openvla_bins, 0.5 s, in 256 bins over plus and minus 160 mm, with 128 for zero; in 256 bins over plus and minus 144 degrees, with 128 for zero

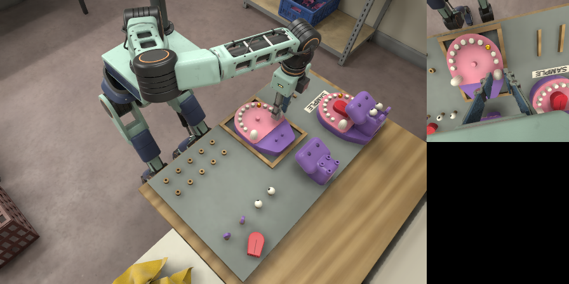R 207 -99 989, -1 53 85, 66 -63 40, 31. Base. Camera 865, 0 -53 -85

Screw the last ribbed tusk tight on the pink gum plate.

128 128 128 128 127 127 26 128 128 128
